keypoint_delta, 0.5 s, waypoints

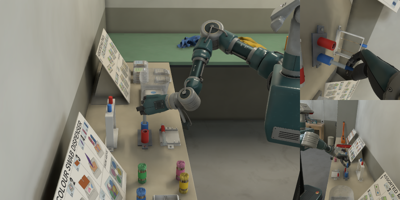R -12 726 1315, -39 44 81, -90 2 -44, 9, tips 15 35 125, 23 60 125, 7 59 125, -10 43 56, -22 42 51. Base. Camera 854, 1 46 89, 100 -1 0

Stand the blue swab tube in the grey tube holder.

R500522501491501495508501503t502512496i499492497m499495498r500500500l500500500 B500500500
